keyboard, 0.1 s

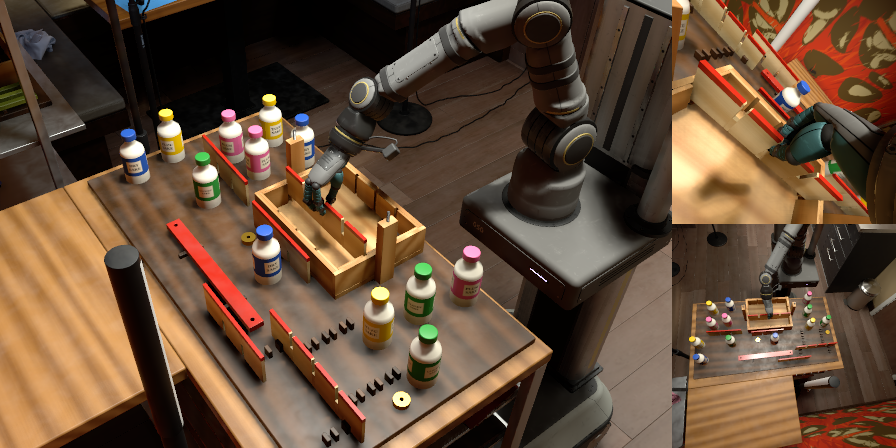R -19 875 985, -3 100 -2, -81 -4 -58, 2, tips 13 32 104, 20 46 106, 6 46 105. Base. Camera 977, 0 68 73, 100 0 0

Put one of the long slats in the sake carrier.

> f4 x2
